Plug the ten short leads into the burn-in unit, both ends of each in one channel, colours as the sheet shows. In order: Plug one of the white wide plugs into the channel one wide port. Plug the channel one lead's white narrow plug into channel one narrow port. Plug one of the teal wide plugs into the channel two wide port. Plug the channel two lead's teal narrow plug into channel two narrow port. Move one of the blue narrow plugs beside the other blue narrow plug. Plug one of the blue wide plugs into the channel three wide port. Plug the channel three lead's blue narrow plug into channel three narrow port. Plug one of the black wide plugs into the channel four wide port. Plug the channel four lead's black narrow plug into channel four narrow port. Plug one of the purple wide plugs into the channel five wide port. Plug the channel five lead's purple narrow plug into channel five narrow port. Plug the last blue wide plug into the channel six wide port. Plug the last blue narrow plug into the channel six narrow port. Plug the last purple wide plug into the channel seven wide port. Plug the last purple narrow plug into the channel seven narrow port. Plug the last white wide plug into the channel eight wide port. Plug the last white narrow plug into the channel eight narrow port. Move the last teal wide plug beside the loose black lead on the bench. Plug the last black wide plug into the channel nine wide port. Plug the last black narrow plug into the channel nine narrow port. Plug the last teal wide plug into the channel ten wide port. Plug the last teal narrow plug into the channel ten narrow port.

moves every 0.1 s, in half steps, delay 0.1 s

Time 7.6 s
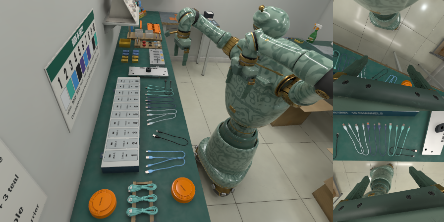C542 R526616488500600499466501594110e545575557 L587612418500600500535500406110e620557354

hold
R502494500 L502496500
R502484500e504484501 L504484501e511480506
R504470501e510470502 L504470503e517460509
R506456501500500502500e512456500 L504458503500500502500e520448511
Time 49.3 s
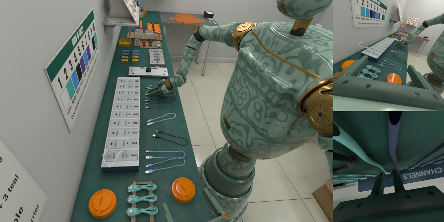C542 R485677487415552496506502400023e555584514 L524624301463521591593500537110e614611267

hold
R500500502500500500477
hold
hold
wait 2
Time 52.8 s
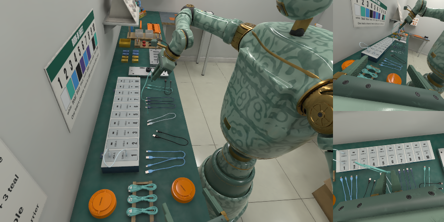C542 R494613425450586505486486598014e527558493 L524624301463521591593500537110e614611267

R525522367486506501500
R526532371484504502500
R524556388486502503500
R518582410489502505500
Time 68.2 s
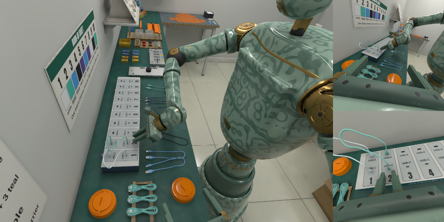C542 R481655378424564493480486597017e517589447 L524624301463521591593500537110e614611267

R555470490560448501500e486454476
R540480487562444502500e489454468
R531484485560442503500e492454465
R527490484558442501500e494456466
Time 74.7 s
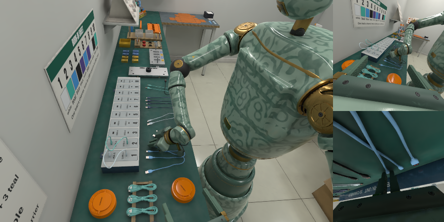C542 R494677386436572527464502407017e523598432 L524624301463521591593500537110e614611267

hold
R503488497500498502500
R506472492501494504500
R513462475500480510500
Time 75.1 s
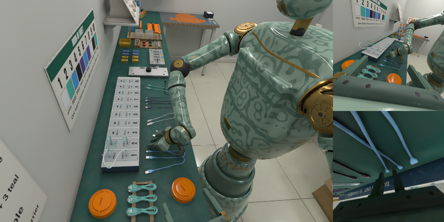C542 R494675386435571526465502406023e523598432 L524624301463521591593500537110e614611267

R523462448501460520500
R528474432502448526500
R525490431502450528500
R517504447503462524500e517518476
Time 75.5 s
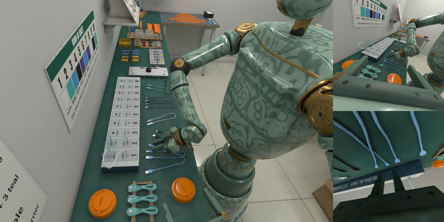C542 R499669373419559503497501400023e523596427 L524624301463521591593500537110e614611267

R511512469502476516500e516524488
R507512486502488508500e510520498
Re504510501
hold
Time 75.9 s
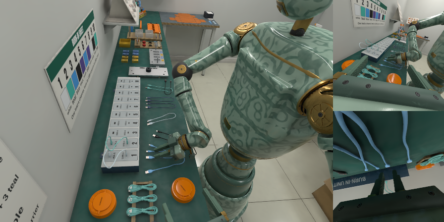C542 R501671368415553495508502400023e526600426 L524624301463521591593500537110e614611267

hold
hold
hold
R492506500
R485516499498502500500e507514503
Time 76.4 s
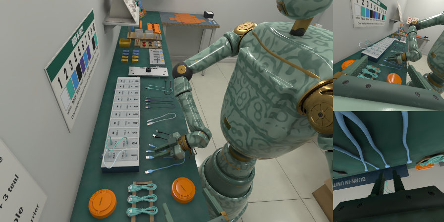C542 R500671368415553495508502400023e526600426 L524624301463521591593500537110e614611267

R481522498e512524508
R482524500500502502500
R486518501
R494512499
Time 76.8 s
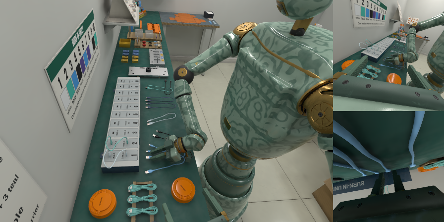C542 R496676368415552496506502400023e528604426 L524624301463521591593500537110e614611267

R496504499
hold
R500500500
hold
R500500502500500500477
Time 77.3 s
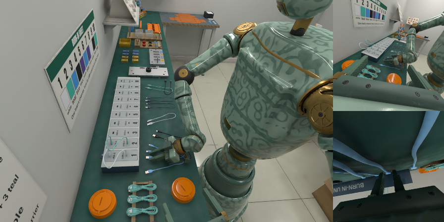C542 R496677368415552496506502400023e528604426 L524624301463521591593500537110e614611267

hold
hold
hold
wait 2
R500478500
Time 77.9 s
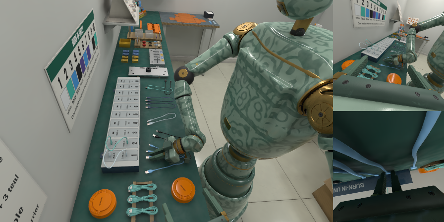C542 R496677368415552496506502400014e528604426 L524624301463521591593500538110e614611267

R498454498496500499500
R500424498482506492500
R502406500463512484500
R502400502450516477500e462450568
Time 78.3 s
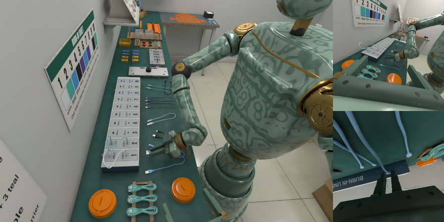C542 R496663368418556492502489401014e523598433 L524624300463521591593500537110e614611267

R503406503442520472500e469456571
R504412501439526467500e479466568
R504416501441530464500e487476560
R502420502445534463500
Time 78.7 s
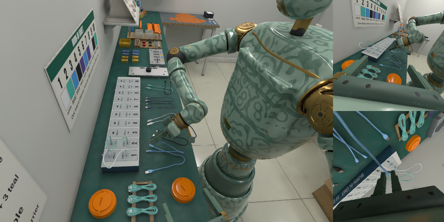C542 R497645368429567479478451416014e518590447 L524624301463521591593500537110e614611267

R502426502446538463500
R500432502450542462500
R501436504454546461500
R499440504456548461500
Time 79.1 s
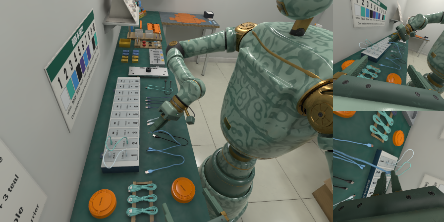C542 R497632369439575473446436445014e517588454 L524624301463521591593500537110e614611267

R499444504458552460500
R499448506462554461500
R500452508467558462500
R499458515469560464500
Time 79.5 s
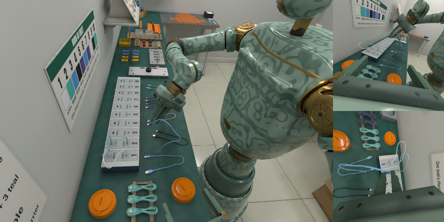C542 R497619370451582471415448496014e516585457 L524624301463521591593500537110e614611267

R500464518470564466500
R503472524473566471500
R504478528476570475500
R504486534479572478500
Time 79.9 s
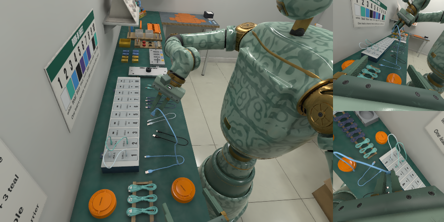C542 R497614374455586474415468541014e516581458 L524624301463521591593500537110e614611267

R505492540480574482500
R506502544481574488500
R507512548480576492500
R509528547481576496500
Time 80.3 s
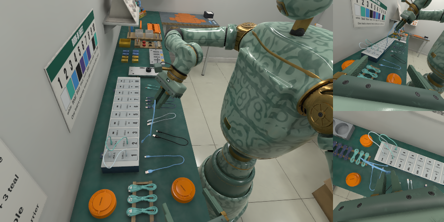C542 R498613383453587485446485583014e515575461 L524624301463521591593500537110e614611267

R508546545482570500500
R508578533484552504500
R505606521489532505500
R494620510493514506500
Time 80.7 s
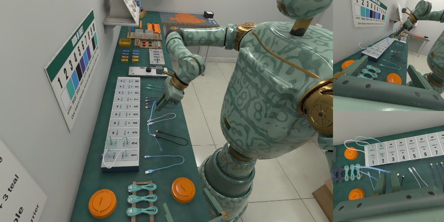C542 R499625390448585496486496599014e515576463 L524624301463521591593500537110e614611267

R476618503497504507500
R451606499499500506500
R426592498
R402564500
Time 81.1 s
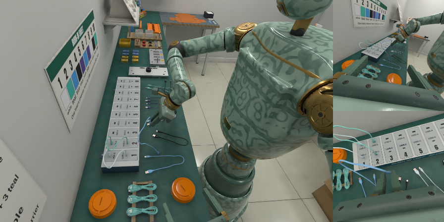C542 R490651392444583498491497600014e521594464 L524624301463521591593500538110e614611267

R385536501498498500500e495496489
R377514501498498498500e489482480
R375502502499498496500
R389502499
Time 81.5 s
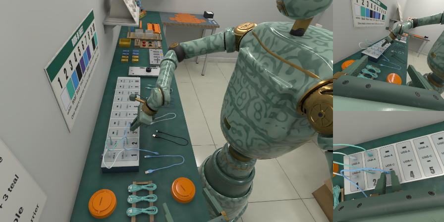C542 R466657393446584498491497600014e519592459 L524624301463521591593500538110e614611267

R407508499
R438512498498498500500
R463512498
hold
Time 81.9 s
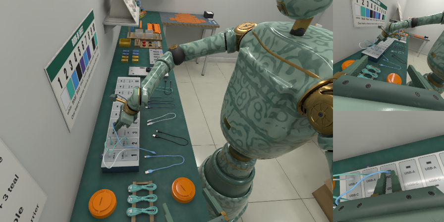C542 R452660393447585497490497599014e519593452 L524624301463521591593500538110e614611267

R496500499
R500498500
hold
hold
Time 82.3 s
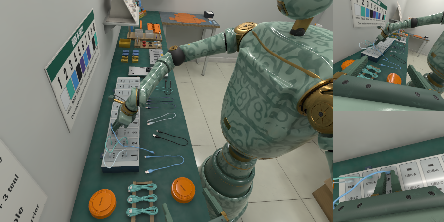C542 R452660393447585497490497599014e519593452 L524624301463521591593500537110e614611267

hold
hold
hold
R502504500498500498500
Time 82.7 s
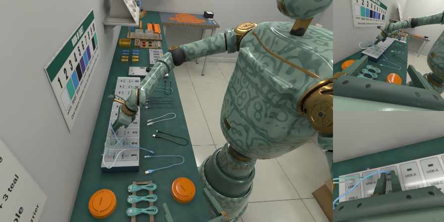C542 R452660393447585497490498599014e519593452 L524624301463521591593500537110e614611267

R502510500
R502514500498500498500
R502514500
R500512500
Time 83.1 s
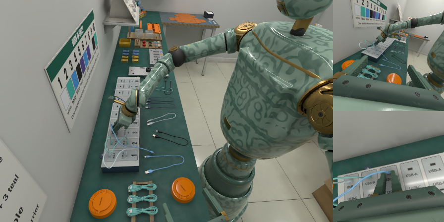C542 R452663392448585495490499599014e519594452 L524624301463521591593500537110e614611267

R500512500
R500510500
hold
hold
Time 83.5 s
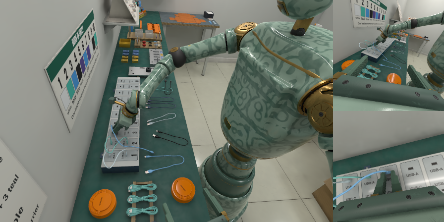C542 R452664393447585495490499599014e520595451 L524624301463521591593500537110e614611267

hold
R500510500
R500516500
R500520500
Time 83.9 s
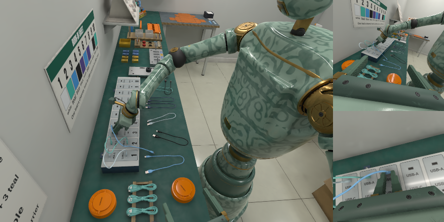C542 R452664393447585495490499599014e520595451 L524624301463521591593500537110e614611267

R500526500
R500530500
R500534500499500496500
hold
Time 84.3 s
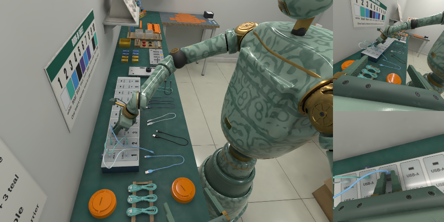C542 R452666393446584495490499599014e520596450 L524624301463521591593500537110e614611267

R500524500
R500514500
R500502500e496492501
R500500500
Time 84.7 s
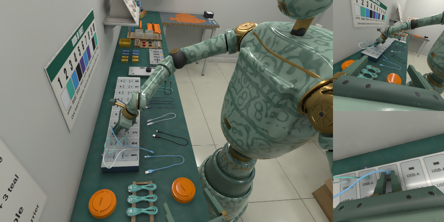C542 R452666393447585495490499599014e520595451 L524624301463521591593500538110e614611267

hold
hold
R500500500500500500510
R500500500500500500507
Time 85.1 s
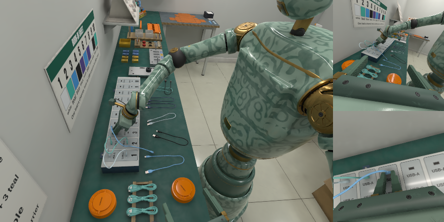C542 R452666393447585495490499599016e520595451 L524624301463521591593500538110e614611267

hold
hold
R498498500
R494496499502500500500
R492496500504500501500
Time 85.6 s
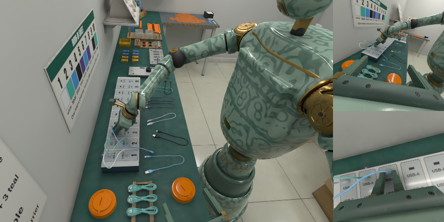C542 R451666393447585495490499599021e519595450 L524624301463521591593500538110e614611267

hold
hold
R500498500
hold
hold
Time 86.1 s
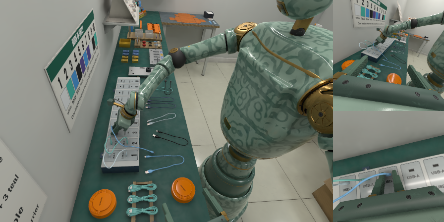C542 R450665392447585497490497599021e519594449 L524624301463521591593500537110e614611267

hold
R502500500500500500479
hold
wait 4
R502506500
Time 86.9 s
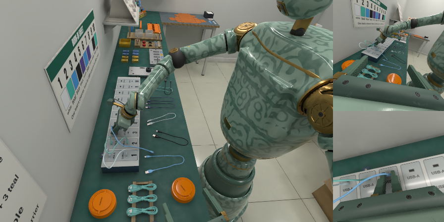C542 R450665392447585497490497599014e519594449 L524624301463521591593500537110e614611267

R502514500
R500520500
R500526500
R500526500
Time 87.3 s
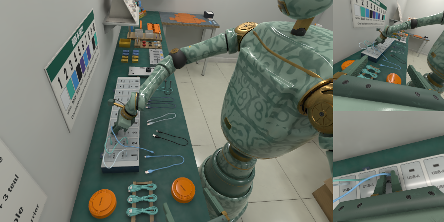C542 R450665392446584497490497599014e520595448 L524624301463521591593500537110e614611267

R500524502
R500512502
R502502502
R502500500
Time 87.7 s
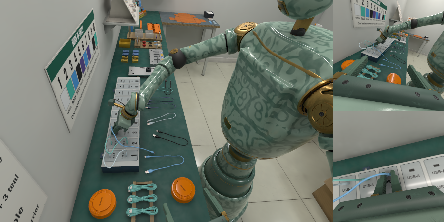C542 R450666392446584497490497599014e520595449 L524624301463521591593500538110e614611267

hold
hold
hold
R502500500500500498510
R502500500500500498509
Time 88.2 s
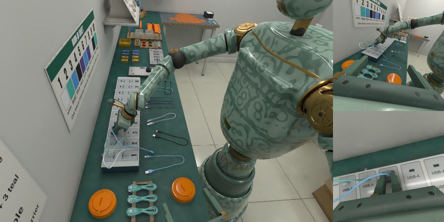C542 R450666392447585497490497599014e520595449 L524624301463521591593500537110e614611267

hold
R498498502
R500494502
R509478502500500502500
